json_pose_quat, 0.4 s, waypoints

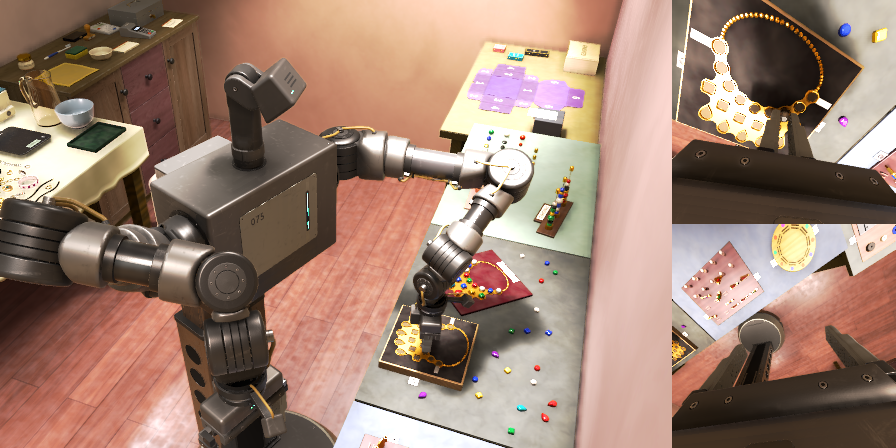R 446 -382 404, 0 0 -100, 0 -100 0, 110. L 374 228 58, 0 0 -100, 58 -82 0, 12. Camera 898 -715 1206, -52 61 -60, 75 66 0
{"right": {"position": [0.446, -0.382, 0.404], "rotation": [0.000, 1.000, 0.000, 0.000], "gripper": 0.110}, "left": {"position": [0.374, 0.228, 0.058], "rotation": [0.001, 0.953, 0.302, 0.001], "gripper": 0.012}}

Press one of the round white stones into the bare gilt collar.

{"right": {"rotation": [0.000, 1.000, -0.001, 0.000]}, "left": {"position": [0.374, 0.226, 0.044], "rotation": [0.001, 0.952, 0.306, 0.001], "gripper": 0.000}}
